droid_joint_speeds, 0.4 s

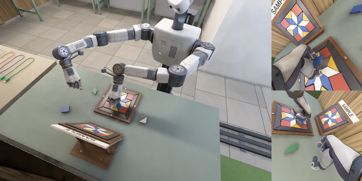R joints 87 45 -70 49 109 -83 -60, 670 -360 107, 0 1 -100, 44 90 1, 23, tips 17 20 106, 17 73 108, 7 43 74, -10 40 65, -22 38 59. L joints 93 -9 -96 67 58 -87 92, 607 -136 40, -1 1 -100, -97 -26 0, 15, tips 17 -25 107, 17 -66 108, 7 -45 63, -10 -43 56, -22 -41 51. Torso joints 608. Base. Camera 972 234 786, -54 -31 -78, -53 85 3

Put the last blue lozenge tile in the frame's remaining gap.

[0.02, 0.01, 0.00, -0.06, -0.02, 0.01, 0.00, 0.76, 0.000, 0.000, 0.000, 0.000, 0.000, 0.000, 0.000, 0.000, 0.000, 0.000, 0.000, 0.000, 0.000, 0.000, 0.000, -0.12, -0.09, 0.11, -0.10, -0.17, -0.01, -0.11, 1.00, 0.000, 0.000, 0.000, 0.000, 0.000, 0.000, 0.000, 0.000, 0.000, 0.000, 0.000, 0.000, 0.000, 0.000, 0.000, 0.003, 0.000, 0.000, 0.000]
